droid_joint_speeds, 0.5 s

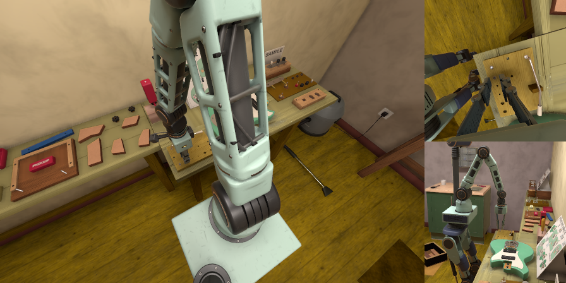R joints 5 21 13 141 -15 19 -68, 330 40 47, 1 0 -100, 100 0 1, 24. Torso joints 418. Base. Camera -19 101 670, 48 -27 -83, -49 -87 0

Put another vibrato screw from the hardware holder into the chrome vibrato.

[-0.09, 0.12, -0.10, 0.01, -0.08, -0.13, 0.08, 0.88, 0.000, 0.000, 0.000, 0.000]
